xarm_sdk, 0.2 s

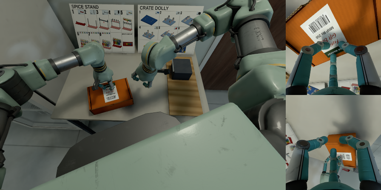R 444 -172 159, 34 6 -94, -60 78 -17, 32, tips 0 -24 147, 21 13 146, -20 12 147. L 518 2 94, 0 0 -100, 10 100 0, 30, tips 0 23 149, 16 -9 147, -25 -14 151. Base. Head -23 60. Camera 90 -28 675, 45 -19 -87, -38 -92 0
right.set_servo_cartesian([443.8, -172.4, 159.0, -170.0, 17.4, -139.2])
right.set_gripper_position(191)
right.move_thumb(0.0, -23.9, 146.6)
right.move_index(21.0, 12.6, 146.3)
right.move_middle(-20.5, 11.9, 146.7)
left.set_servo_cartesian([517.8, 2.4, 93.7, 180.0, -0.1, 174.4])
left.set_gripper_position(181)
left.move_thumb(0.0, 22.8, 149.1)
left.move_index(16.0, -8.8, 146.5)
left.move_middle(-24.6, -14.4, 150.6)
base.move(0.0, 0.0, 0.0)
head.move(-22.6, 60.3)

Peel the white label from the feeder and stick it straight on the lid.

right.set_servo_cartesian([442.5, -172.1, 159.7, -169.9, 17.5, -139.1])
right.move_thumb(0.0, -23.5, 147.0)
right.move_index(20.7, 12.5, 146.2)
right.move_middle(-20.6, 11.9, 146.6)
left.set_servo_cartesian([489.8, 9.2, 82.4, 180.0, -0.2, 174.4])
left.set_gripper_position(141)
left.move_thumb(0.0, 19.4, 147.5)
left.move_index(15.9, -8.6, 146.6)
left.move_middle(-18.4, -10.7, 148.0)
base.move(0.1, -0.1, 0.0)
head.move(-22.5, 60.2)
